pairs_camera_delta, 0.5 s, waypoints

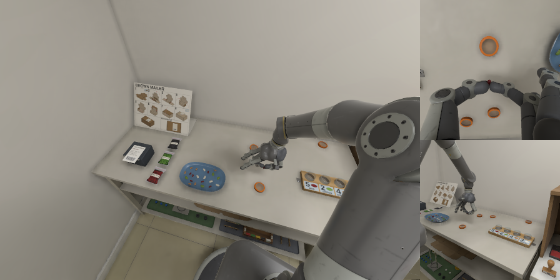R 273 138 790, -7 67 74, -98 -20 9, 0, tips 0 -15 158, 30 104 171, 0 9 160, -30 104 172. Base. Camera 764, 0 -68 -73

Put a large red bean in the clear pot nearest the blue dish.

position x=+127 y=+6 z=-5 rotation rx=+0.3 ry=+1.8 rz=+3.6 grip=-1 thumb thumb_x=+0 thumb_y=+2 thumb_z=-1 index index_x=+0 index_y=-4 index_z=+2 middle middle_x=+0 middle_y=-4 middle_z=-2 ring ring_x=+0 ring_y=-4 ring_z=+2 | base forward=+0 left=+0 turn_left=+0.0
